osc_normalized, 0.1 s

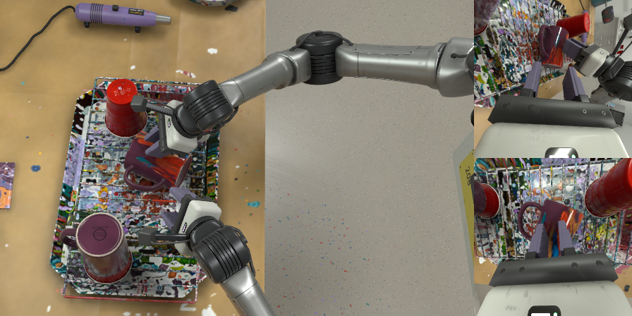R 670 -162 137, 57 9 -81, 14 -99 -1, 21. L 617 -13 188, 47 -70 -53, -27 -69 67, 40. Camera 585 433 1275, -6 -45 -89, -100 -2 8

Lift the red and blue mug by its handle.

[-0.021, -0.051, -0.002, 0.000, 0.000, 0.000, 0.56, 0.000, 0.000, 0.000, 0.000, 0.000, 0.000, 0.14]
